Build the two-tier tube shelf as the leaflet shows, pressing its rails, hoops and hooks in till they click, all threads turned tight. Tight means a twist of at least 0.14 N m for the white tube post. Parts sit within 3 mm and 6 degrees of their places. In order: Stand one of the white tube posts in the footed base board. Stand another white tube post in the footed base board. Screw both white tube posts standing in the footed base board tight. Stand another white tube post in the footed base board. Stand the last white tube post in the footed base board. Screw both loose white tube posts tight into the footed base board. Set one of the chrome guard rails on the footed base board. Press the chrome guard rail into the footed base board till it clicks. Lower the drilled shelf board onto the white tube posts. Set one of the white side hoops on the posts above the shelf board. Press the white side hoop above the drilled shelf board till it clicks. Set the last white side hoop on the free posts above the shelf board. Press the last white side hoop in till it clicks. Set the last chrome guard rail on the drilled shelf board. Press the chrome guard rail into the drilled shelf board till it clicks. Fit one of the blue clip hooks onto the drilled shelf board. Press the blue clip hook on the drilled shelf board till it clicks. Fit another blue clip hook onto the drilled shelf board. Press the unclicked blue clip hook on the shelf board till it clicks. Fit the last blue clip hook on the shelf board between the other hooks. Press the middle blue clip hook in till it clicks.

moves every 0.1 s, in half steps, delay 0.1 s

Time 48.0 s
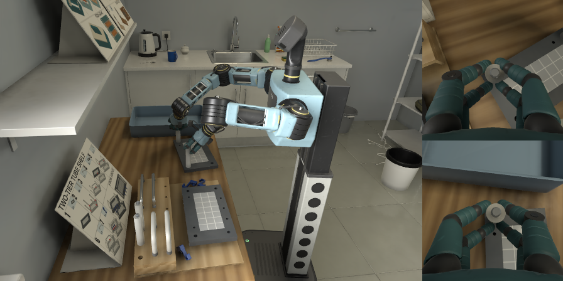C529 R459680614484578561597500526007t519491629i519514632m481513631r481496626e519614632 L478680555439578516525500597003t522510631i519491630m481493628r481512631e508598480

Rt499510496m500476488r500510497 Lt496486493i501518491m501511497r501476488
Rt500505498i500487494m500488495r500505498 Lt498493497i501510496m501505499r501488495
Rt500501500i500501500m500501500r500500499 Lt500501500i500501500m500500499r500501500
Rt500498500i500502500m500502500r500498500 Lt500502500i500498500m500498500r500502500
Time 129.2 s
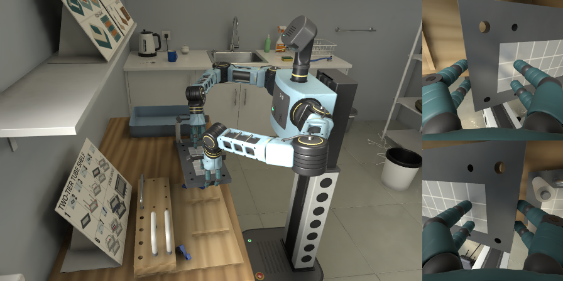C529 R489664546508593465480536591063t518462631i519542631m481542631r481462631e518610634 L502664488493594534478465591064t519538631i519458631m481458631r481538631e566601423

R488484606i500469494m500468494 L487484640506496502500m500532494e411468554
R486484606496494500500i500468494m500467494 L487482640506496504500i500532494m500533494e411470562
R488484606m500466494 L487482640506496504500i500533494m500533494
R486482604494494500500i500467494 L487482638m500534494
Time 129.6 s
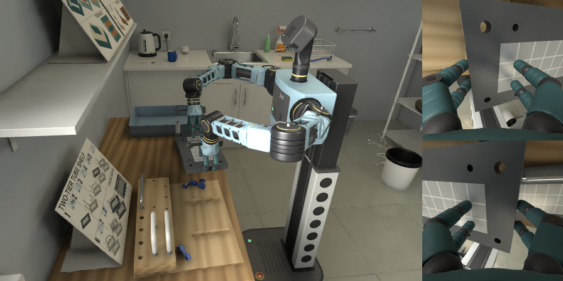C529 R485662565508593465477536591063t518462631i519541631m481541631r481462631e526608647 L500661508492594533476466591063t519538631i519459631m481459631r481538631e553596432

R488484604494494498500i500467493m500466493 L487484638506496502500i500533493m500534493
R488484602i500467493m500465493 L485482638i500533493m500534493
R488486602496494498500i500467493 L485482640506496502500i500533493m500534493
R486484602496494500500i500467493 L485480640508496504500i500534493e434482601
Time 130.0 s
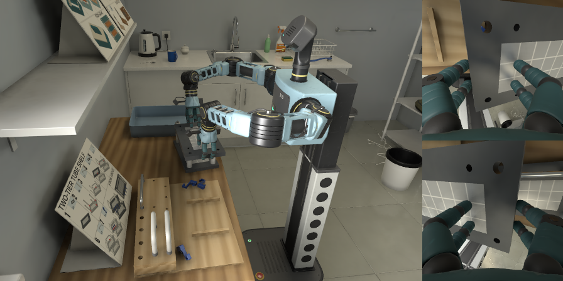C529 R481659585509593465476536590061t518462631i519540631m481540631r481462631e534608655 L497659528492594533474466591062t519538631i519460631m481460631r481538631e540593445

R488484600496494500500i500466493m500465492 L485482640508496504500m500535493
R488484600496494500500 L485482640508496504500m500535492
R488484598496494498500 L485480638506496504500
R488494592496494498500m500464492 L485490632508496504500i500534492m500535492
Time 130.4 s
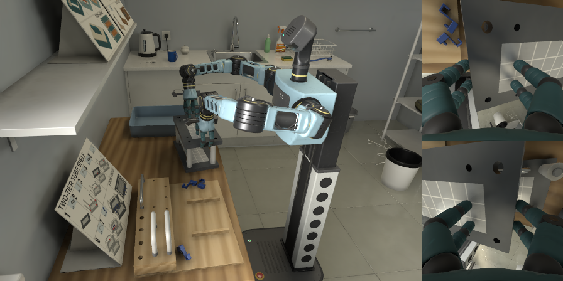C529 R478657602510593466474536590061t518462631i519540631m481540631r481462631e539608659 L495658545491594533472466590061t519538631i519461631m481460631r481538631e533591457

R490508582494494498500 L487504622508496504500
R495528558i500466493 L490522598i500535492m500536492
R499542526i500466492 L494538568
R506542500 L495538540m500536491
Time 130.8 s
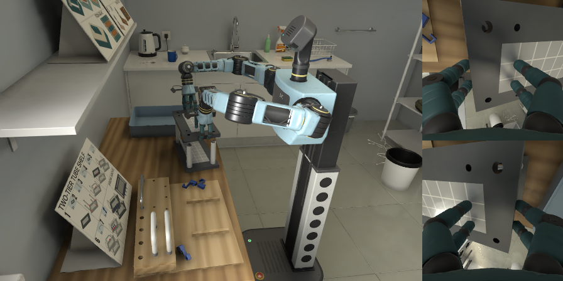C529 R475659619511593465472536589061t518462631i519539631m481539631r481462631e543609661 L494660561490594532471466589061t519538631i519461631m481460631r481538631e528591472

R508528484i500465492 L497524524
Rm500464491 Lm500536491
Li500535492
Rm500463491 Lm500537491
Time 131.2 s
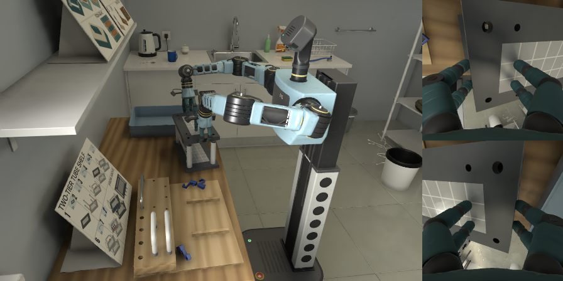C529 R475664620511593466472536589060t518462631i519539631m481539631r481462631e543610662 L493664563490594533471466589061t519538631i519461631m481461631r481538631e526594476

Ri500465492 Li500535491
hold
R509498474i500465492 L498494516i500536491
R509502468494496500500 L500496512506498504500
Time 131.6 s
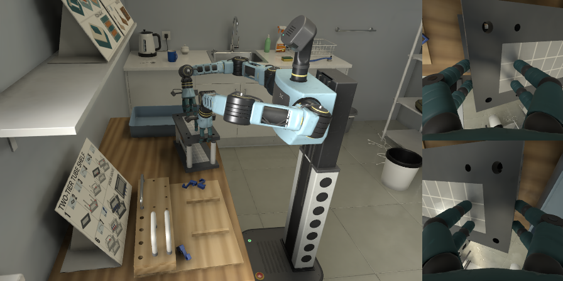C529 R475664621511593466472536589060t518462631i519538631m481539631r481462631e543610662 L493664563490594533471466589061t519538631i519461631m481461631r481538631e526594476

R509506464492496500500 L502498508504498506500
R509510466 L502500508m500537490
R511510470492496500500m500463491 L500502512
R511512474i500465492 L498506514m500538490
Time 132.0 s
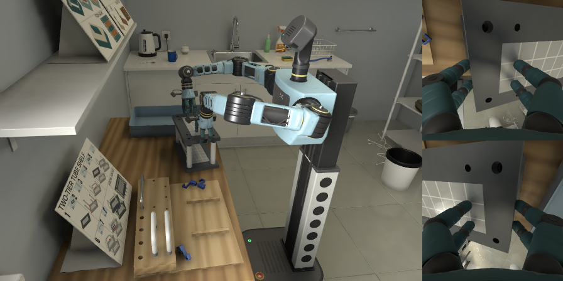C529 R475665619510593465471536589060t518462631i519538631m481539631r481462631e543611661 L494665562488594531470467589061t519538631i519462631m481461631r481538631e527594475

R511512474 L498508516
R509512474e492498496 L498508516i500536491
R509512474 L498508516
R509510474 L498506518
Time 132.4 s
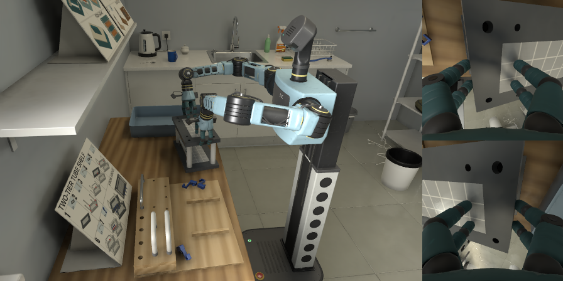C529 R475668619510593465470536588060t518462631i519538631m481538631r481462631e543610661 L494668562488594531470467589060t519538631i519462631m481462631r481538631e526594475

R511510476 L498506516
R508506482 L500502510
R506502490 L502498502
R502498496 L504494496
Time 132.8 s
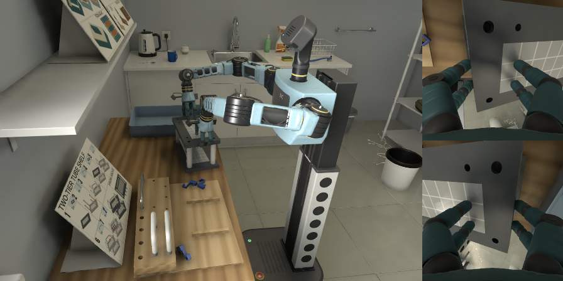C529 R475669620510593465470536588057t518462631i519536631m481536631r481462631e543611661 L494669561488594531470467589057t519538631i519465631m481465631r481538631e526595475

R500498500 L504494492506500502500
R500496502m500469491 L506492490i500529491m500531491
R502496502i500475493m500473492 L504492492i500524492m500526492
Ri500480494m500478493 L502492496i500519494m500521494
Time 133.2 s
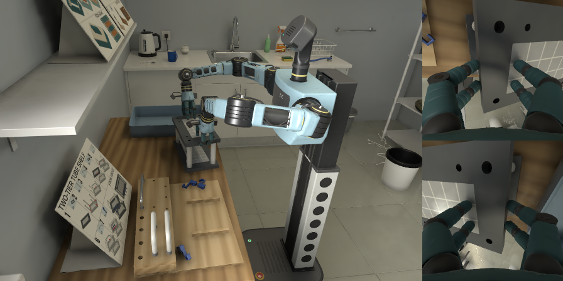C529 R474669622511593464470538588046t518462631i519524630m481524630r481461631e542611661 L495669558488594533470465589046t519538631i519477629m481476630r481539631e527595471

R504496492i500484495m500483495 Li500515496m500516495
Ri500488496m500487496 Li500511497m500513497
Ri500492497m500490497r500502499 Li500507498m500509498
Ri500494498m500493498 Lt500499500i500505499m500507499r500498500
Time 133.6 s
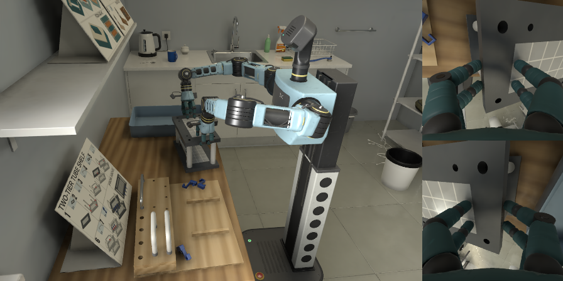C529 R474669623511592463470538587045t518462631i519523630m481523630r481461631e542611661 L495668558488594533470465589045t519539631i519477630m481477630r481539631e527595471

Ri500497499m500496499r500503500 Li500502499m500504499r500498500
Ri500499499m500498499r500502500 Li500501500m500502499
Ri500501500m500500499r500500501 Li500498500m500500499
Ri500503500m500502500r500499500 Li500497501m500499500r500501500
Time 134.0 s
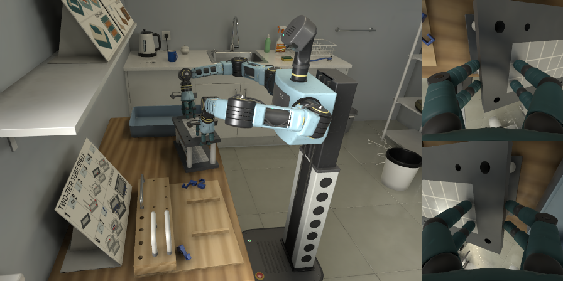C529 R474669622511592463470539587049t518462631i519527630m481526630r481463631e542611661 L495668559488593534471464589048t519538631i519473630m481473630r481538631e527595471

Ri500504500m500503500 Li500496500m500498500
Ri500505501m500504501 Li500495500m500496500
Ri500506501m500505501 L502498498i500493500m500495500
R502494498i500506501m500506501 L502494496i500493501m500493501
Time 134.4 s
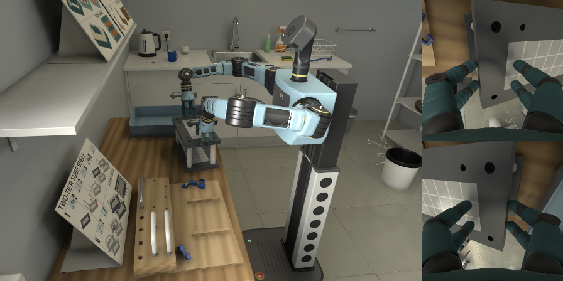C529 R474669621511592463470539587054t518462631i519532631m481531631r481462631e542611661 L495668559488593534471464589054t519538631i519468630m481469630r481538631e527595471

R502472498500504500500i500506500m500506500 L504476494i500494501m500493501e504484498
R504450498504514500500t500506500i500495500m500495500r500505500 L506454486500496500500t500494500i500506500m500506500r500494500
R506440494512548498500t500510500i500495500m500495500 L515446452498486498500t500488500i500512500m500512500r500488500
R508446490520586496500t500505500r500505500 L526452413496476496500t500488500i500512500r500488500
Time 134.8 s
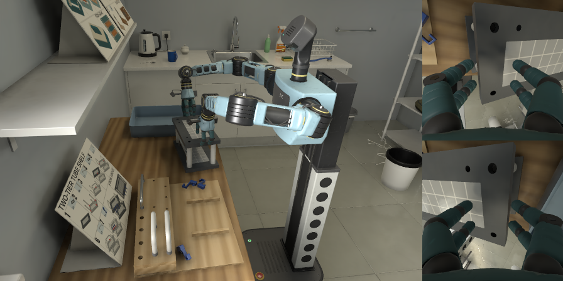C529 R474663621509593464477537590049t518467631i519532631m481531631r481465631e544609662 L496663557487593533469464588047t519532631i519469631m481471631r481534631e529591469

R508462484526616495500t500505500i500496500m500497500r500505500 L537472375496466494500t500493500i500505500m500505500r500489500
R506478482528630493500r500505500 L543488353494460494500t500495500i500504500m500503500r500495500
R504488480528636489500t500501500i500499500m500499500r500501500 L546500343494456492500t500498499i500504499m500503499r500497499e573480386
R504492482526638483500t500504499i500493499m500493499r500506499 L546506339492456492500t500493498i500513497m500512497r500490497e583488388
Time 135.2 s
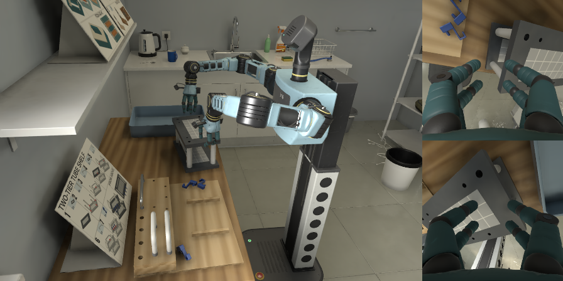C529 R475658619492597479542522588042t518471631i519529631m481529631r481469631e548608664 L501659535483594528450467580031t519524631i519476631m481477631r481524631e538586451

R502492484522638479500t500501500i500499500m500499500r500503500 L546506339492454492500t500497499i500505499m500505499r500495499e592498392
R502492486519636476500 L546506339492454492500t500493499i500509498m500509498r500490498e602510396
R502494486514618478500 L548506339492454492500t500502501i500494501m500494501r500504501e612522401
R502494488512592482500 L548506339492456490500e622534407
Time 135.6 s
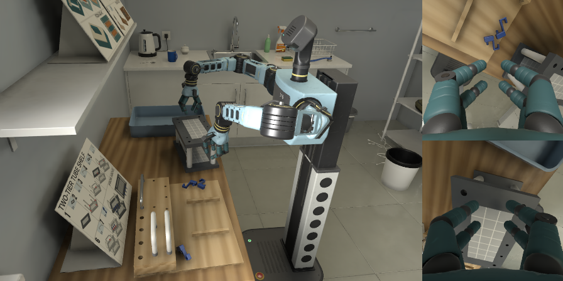C529 R475658618496600495593506536039t518472631i519527631m481527631r481472631e542607661 L508660509480596521430472566018t519518630i519484629m481484629r481517629e555587433

R502496492508558488500 L548506339492456490500m500493502r500506502e630562413
L548506339492454490500i500497501
L548506341492454492500
L548506339492454492500
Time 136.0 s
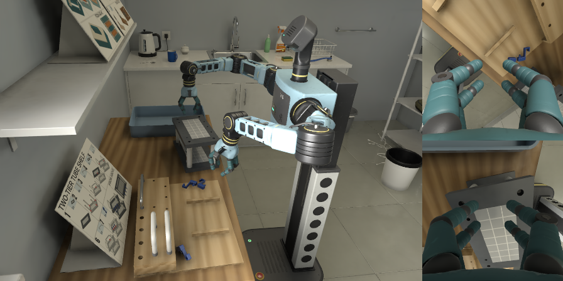C529 R475657617500600500599500512039t518472631i519528631m481527631r481472631e539606659 L515661483481597513415477547029t519522631i519477631m481477631r481523631e577598420

L546506339492454490500
L546508339494454490500
L546508339496454488500
L546508339498454488500
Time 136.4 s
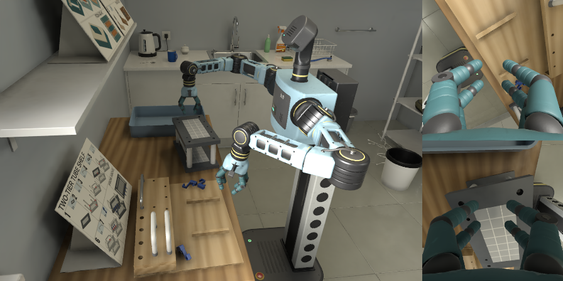C529 R475657617500600500599500512039t518472631i519528631m481527631r481472631e539606659 L522662457483598507405481524029t519522631i519477631m481477631r481523631e599612418

L548506337498454488500
L548506337498454488500
L548506337498454488500e548530517
L548506339498456488500
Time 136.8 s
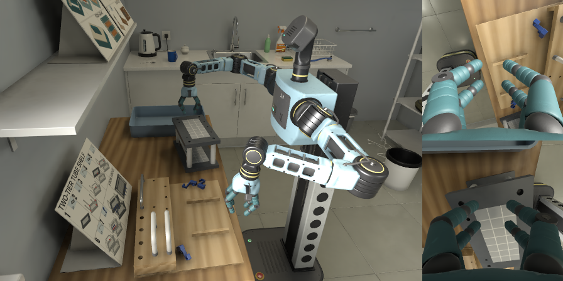C529 R475657617500600500599500512039t518472631i519528631m481527631r481472631e539606659 L529663431487599504401487499029t519522631i519477631m481477631r481523631e612619421

L546506339498454488500
L546506339498454488500
L546506337498454488500e496498498
L546506339498456490500
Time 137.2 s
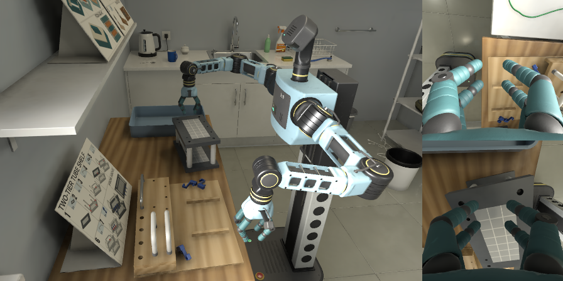C529 R475657617500600500599500512039t518472631i519528631m481527631r481472631e539606659 L536664404493600502404494474029t519522631i519477631m481477631r481523631e614619421

L545506347498458490500
L541504361498460490500
L535502387498468492500
L526500417498476494500
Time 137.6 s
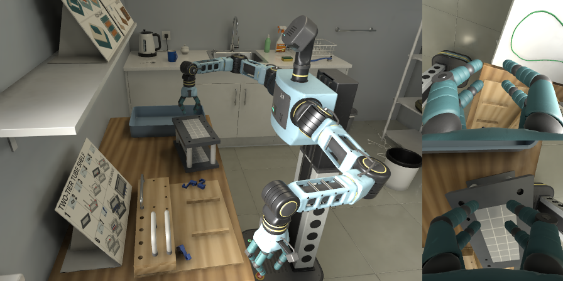C529 R475657616500600500599500512039t518472631i519528631m481527631r481472631e539606659 L543665381498600502411499454029t519522631i519477631m481477631r481523631e609617420

L517500452
L508498478496492498500
hold
hold
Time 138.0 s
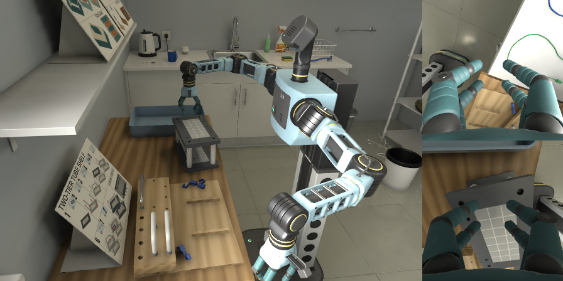C529 R475657616500600500599500512039t518472631i519528631m481527631r481472631e539606659 L544665375499600501414500448029t519522631i519477631m481477631r481523631e607615419

hold
B500499499
B504495491
B509487476
